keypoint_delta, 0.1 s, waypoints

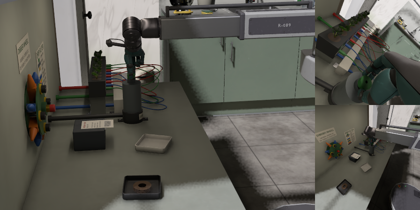R -114 492 1755, 1 100 -1, -2 1 100, 29, tips 15 24 122, 24 68 123, 5 68 123, -8 28 66, -17 31 57. Camera 1486, -1 33 94, 100 2 0

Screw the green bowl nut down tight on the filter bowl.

R499500499545500514457500487t500497500i500505500m501505500r500501506l499501510
